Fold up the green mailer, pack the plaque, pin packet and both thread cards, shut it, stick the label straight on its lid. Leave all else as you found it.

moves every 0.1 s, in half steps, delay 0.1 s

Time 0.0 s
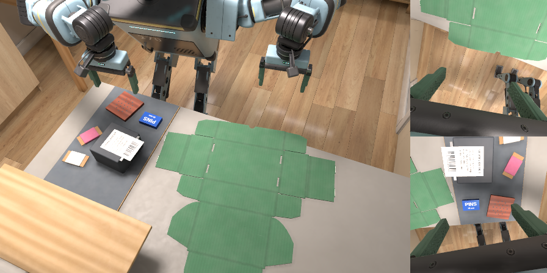C556 R427680415500600499403500526110e369643464 L547687418500600499403500526110e586652482

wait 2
L500502500
L503506499501498503500
L504510500501496505500
L505512499500494507500
L505514499500494507500
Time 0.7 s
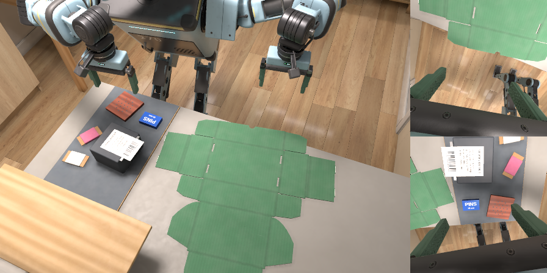C556 R427680415500600499403500526110e369643464 L548689418498600500403498524110e587656483

L505518499501492510500
L504524498503492511500
L500528496502492513500
L494530494502492513500e510542494
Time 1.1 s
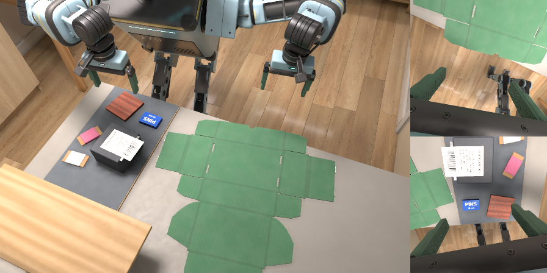C556 R427680415500600499403500526110e369643464 L549693418490599501402490518110e589663483

L489530491504492514500e508548486
L484532488505494515500e506550482
L478534487504494516500e502548478
L469534486505496515500e501552475
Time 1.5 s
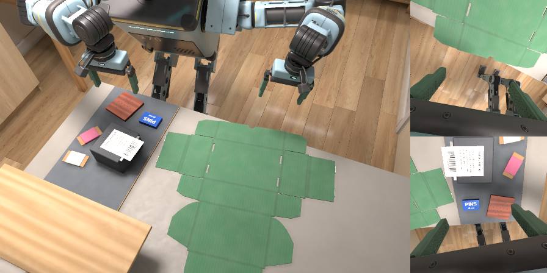C556 R427680415500600499403500526110e369644464 L546700416479598502403479512110e591673479

L459532483505498515500e498550464
L451530481506500513500
L445526479506502513500
Re500500500 L438522480506504510500e480534451
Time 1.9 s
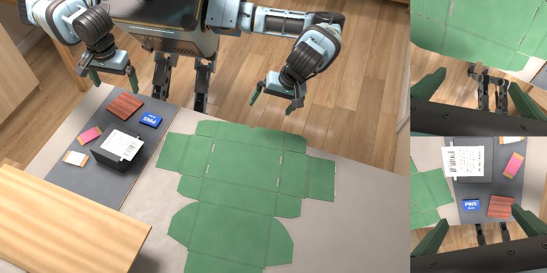C556 R427680415500600499403500526110e369643464 L537707412469595506406468510110e588684470

L433516479505506507500e478522447
L426510480504506505500e470518441
L425508482503508502500e467514441
L426502484503508499500e464500442
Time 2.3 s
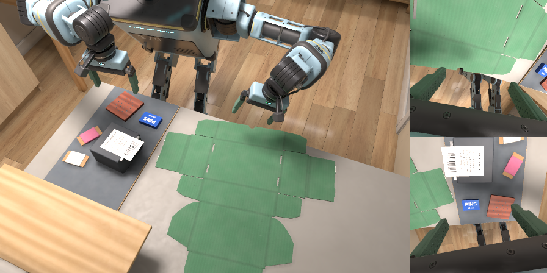C556 R427680415500600499403500526110e369643464 L522710407464593511408463513110e582688458

L426496487502508497500e462492443
L428492488500510493500e457486442
L432490490498510492500e455478446
L437488493497508489500e459468455
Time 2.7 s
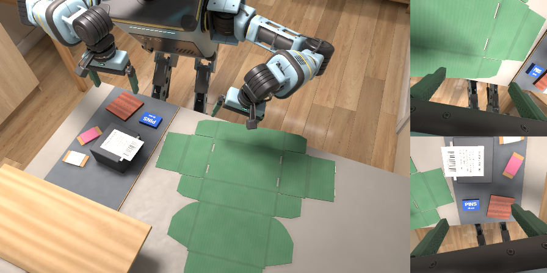C556 R427680415500600499403500526110e369643464 L506709404469594514408467519110e573685445

L442486496495506488500e461462461
L447484495494506487500e460460462
L454486496493504484500e460464465
L460484497493502484500e461458475
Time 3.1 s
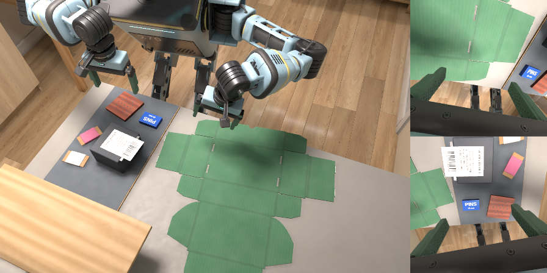C556 R427680415500600499403500526110e369644463 L494706403479597512406477525110e564677437

L467484497492502486500e466452482
L474486496492502486500e468462484
L479484497492500486500e470464487
L480486498491500488500e476462493
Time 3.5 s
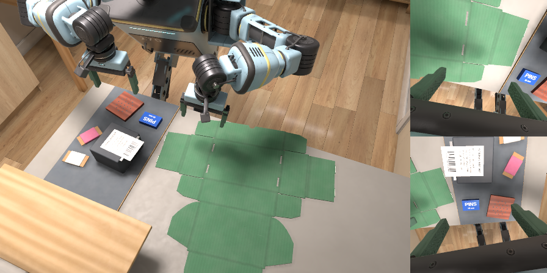C556 R427680415500600499403500526110e369643464 L487703402490599507404489527110e557667433

L485490498492500490500e480470495
L490490497493500491500e483474497
L494492499495498493500e487478499
L494494499496498495500e489486498
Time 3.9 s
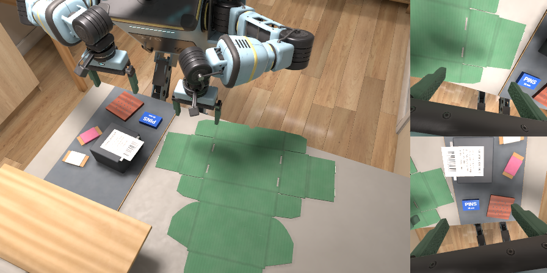C556 R427680415500600499403500526110e369644464 L484701402498600501404498527110e553662433

Le496492500
hold
hold
L500500500
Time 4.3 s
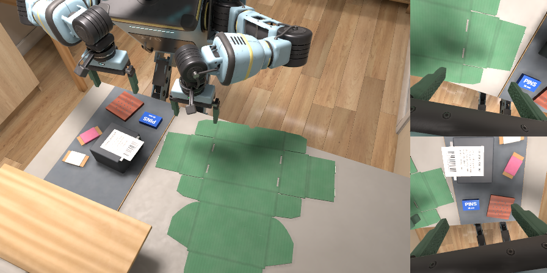C556 R427680415500600499403500526110e369643464 L483700401499600500403500526110e553661432

B500501500
B500503499
B499507499
B499510499
B499513498
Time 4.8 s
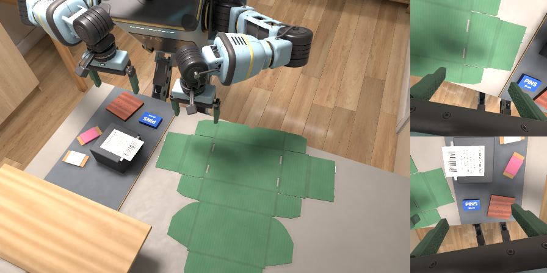C556 R428680415500600499403500526110e371643463 L485700401500600500404500526110e555660432

B498515497
B498518497
B498521497
B498524496
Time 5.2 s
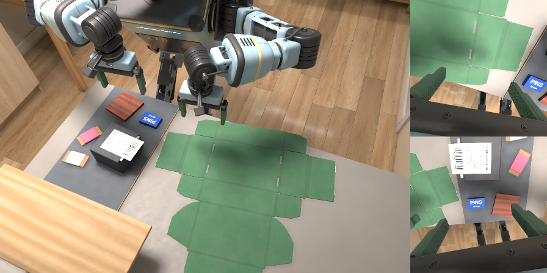C556 R434680414500600499404500527110e378643463 L490700400500600500404500527110e562661430

B497526496
B497528496
B497530495
B497532495
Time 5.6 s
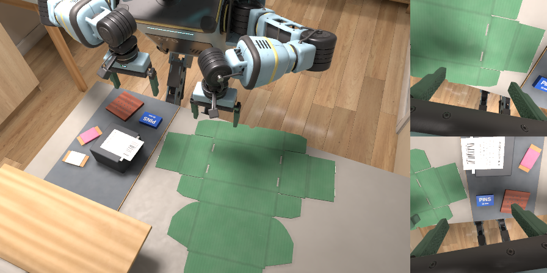C556 R444680413500600499404500528110e389643462 L500700397500600500404500528110e572660426

B497533494
B496535494
B496536494
B496538494
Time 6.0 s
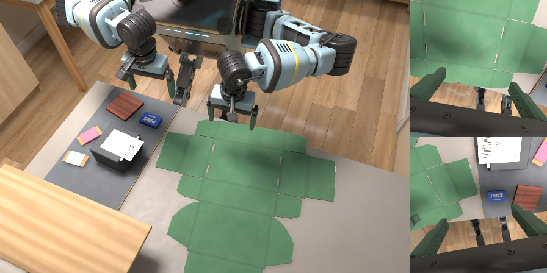C556 R457680410500600499405500530110e403643461 L513700394500600500405500530110e585661422

B496539494
B496539494
B496539494
B496539494
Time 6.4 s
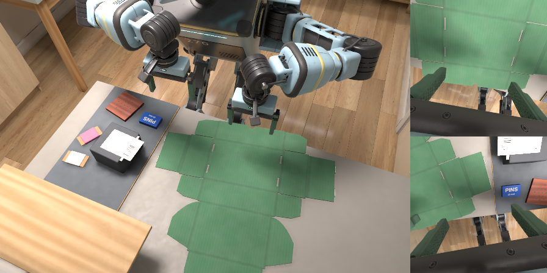C556 R471680407500600499405500532110e418643459 L527700390499600500405499532110e600661417

B496540493
B497540493
B497539494
B496538494
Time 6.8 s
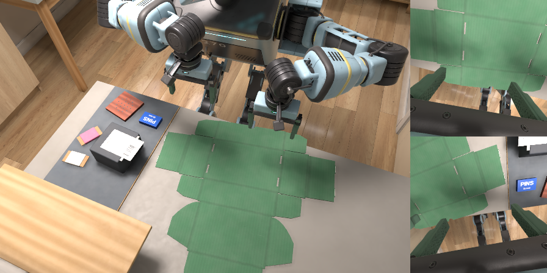C556 R486680404500600499406500533110e434643456 L541700386499600500406499534110e614661411

B496537494
B496536494
B496534495
B497533495
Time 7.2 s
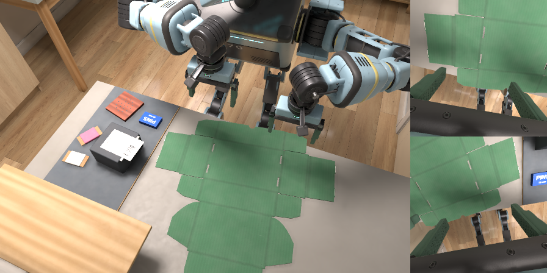C556 R499680401500600499406500535110e448643454 L554700382499600500406499535110e628661405

B497531495
B497530495
B497527496
B498525496
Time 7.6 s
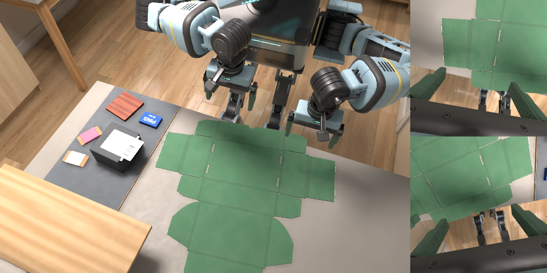C556 R511680398500600499407500537110e460643452 L565700378499600500407499537110e639661401

B498522496
B498520497
B498517497
B498514498
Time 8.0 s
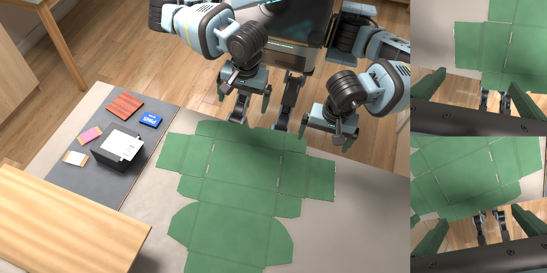C556 R519680396500600499407500537110e468643451 L573700375499600500407499538110e646661397

B499511498
B499508499
B500506499
hold
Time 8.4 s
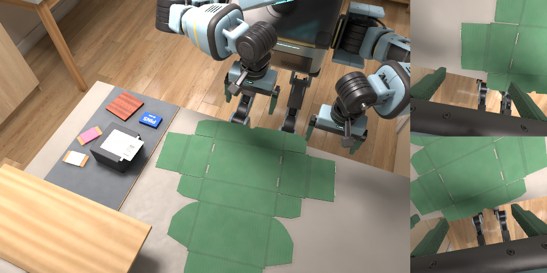C556 R522680395500600499407500538110e471643450 L576700374499600500408499538110e649661396

hold
hold
hold
hold
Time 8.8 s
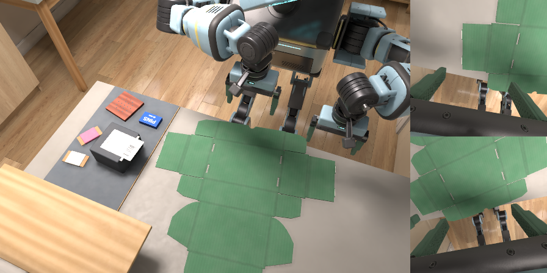C556 R522680395500600499407500538110e471643450 L576700374500600500408500538110e649661396

R466526487500522500460 L463516497502500501480
R431550476500542500460 L422534494501500503500
R412562472500550500460 L403542492501500503500
R415560471500552500460 L407540492502498504500
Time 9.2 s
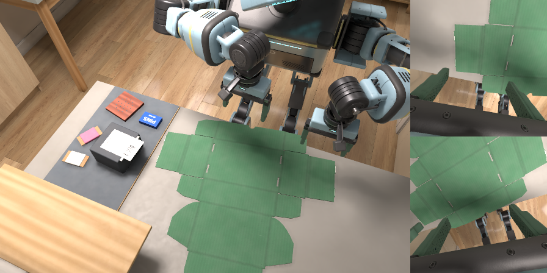C556 R513687391500600499417500556089e464648451 L566705373498600501408498538090e639662391

R419558471500552500460 L411540494501498505500e425508482
R419558471500550500460 L409540493e425510486
R417560472500550500460 L407540492500500504500e421514488
R417562472500550500461 L409542493501500505500e423518492
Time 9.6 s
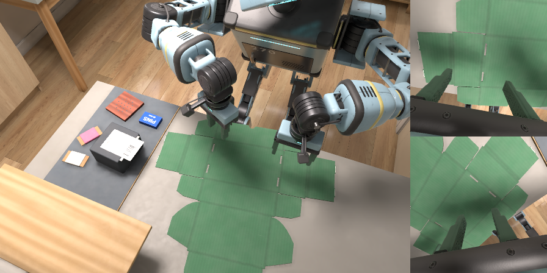C556 R495700385500600500444500583032e456655452 L546713371496600502407495537090e621665388

R417558472500550500500 L419550492
R418560473500550500500 L430562493501500503500
R418560470500550500500 L452568495501500503500
R418560470499550502500 L476570497
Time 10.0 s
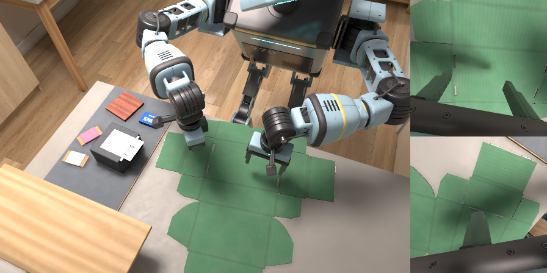C556 R477713379500600500479500598000e452662452 L529725370494600503408493537090e607671387

R419558471499550502500 L494558499
R425560474500548500500 L500542500
R440566479500538500500 L502522501
R460568486499524502500
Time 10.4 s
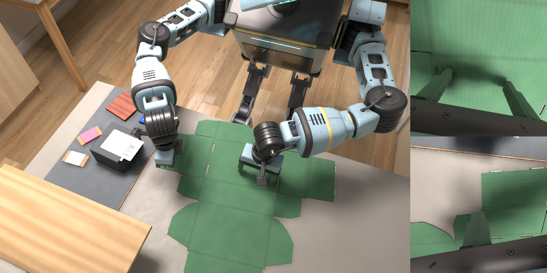C556 R460726373500600500515500599000e453671449 L528735370493600503408493537090e607676386

R480560491499510502500
R493546496e501514498 L500510500
R501526498e501504498
R501510498500500500500
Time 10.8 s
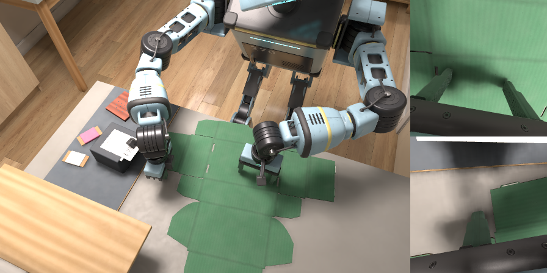C556 R456737371500600500523500597000e453675448 L528736370494600502407494537090e606676386

hold
hold
R501508505
R502506513500502500500
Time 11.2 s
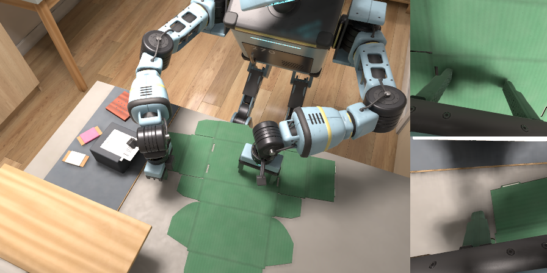C556 R456737371499600500523501597000e453675449 L528736370494600502408494537090e606676386

R502504520501504498500
R505502524501504498500
R506500534503508499500
R508500542502514501500
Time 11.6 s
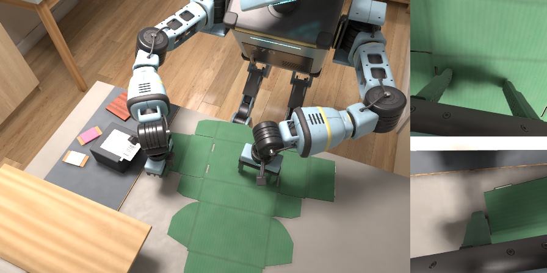C556 R457737376500600499526501597000e447673453 L528736370494600502407494537090e606676386

R509500545500516500500
R510500543501516498500
R509500536501512498500
R506500525500510500500
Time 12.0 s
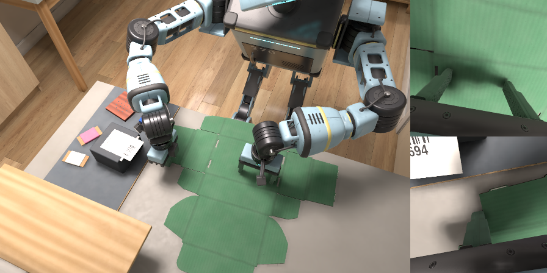C556 R458737385500600500537500593000e440670460 L528736370494600502407494537090e606676386

R502494508
R501482494
R522460494 L498516496499500495500e489496503
R547446507 L497522498495500488500
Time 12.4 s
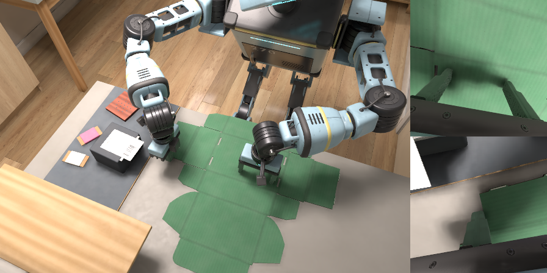C556 R460734387500600499540501592000e440668461 L528736370495600502407495537090e605675387

R569462529 L497520498
R580490545e498474511 L497516498500502500500
R585504552e499478509
R586504555e502484504
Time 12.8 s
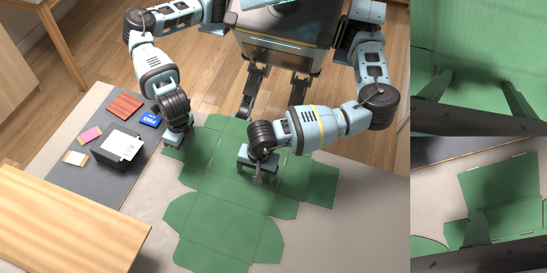C556 R475727394499600499540501592000e440662463 L527736370500600499407500537089e602674387

R588504556e507484500
R586504555
R588504556
R587504553
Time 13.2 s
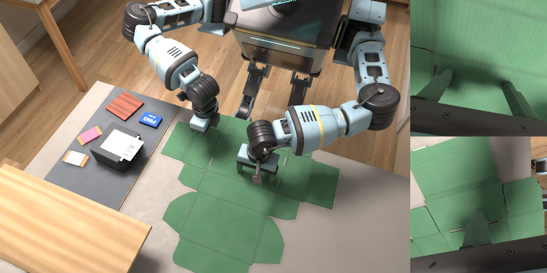C556 R494728407500600499540501592000e443658462 L527736370500600499407500537089e602674387

R586504555
R586504555e537478476
R587504553
R584508554
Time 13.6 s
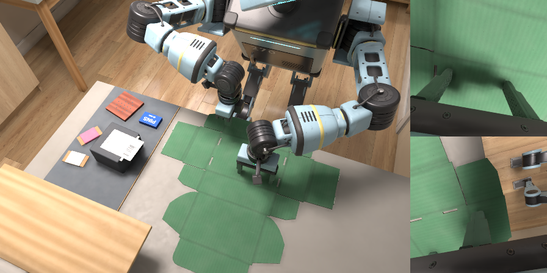C556 R513729420500600499540501592000e450654457 L527736370500600499407500537089e602674387

R570524546
R551538532
R526544515
R508540502
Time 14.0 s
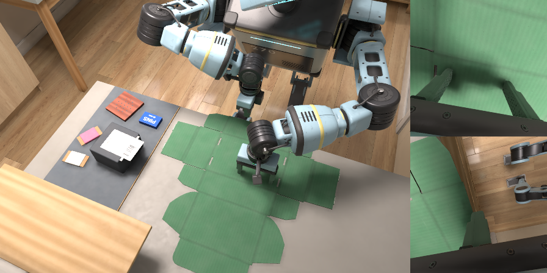C556 R527734429500600499540501592000e457656451 L527736370500600499407500537089e602674387

R501526498
hold
hold
hold
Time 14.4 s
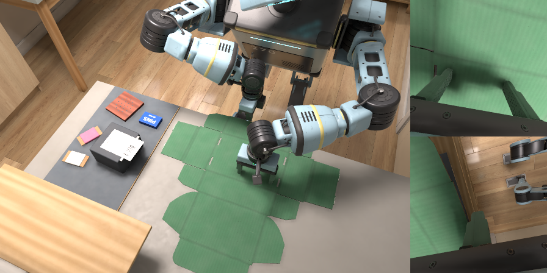C556 R528739429500600500540500592000e458658450 L527736370500600499407500537089e602674387

hold
R497502498
R496502495
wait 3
R495500493502498501500 L499520497
